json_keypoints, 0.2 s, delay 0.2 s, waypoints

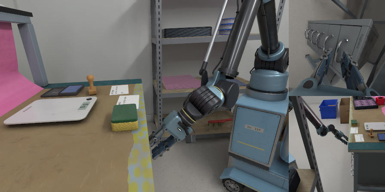R 479 780 590, 50 50 -71, 51 49 71, 34. Camera 159 1146 981, 64 -68 -36, -74 -67 -4
{"arm": {"points": [418.2, 720.2, 675.0, 464.8, 766.8, 571.1, 492.3, 793.1, 609.2]}}

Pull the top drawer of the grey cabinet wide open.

{"arm": {"points": [444.0, 744.6, 643.6, 489.6, 791.3, 539.4, 516.9, 818.2, 577.4]}}
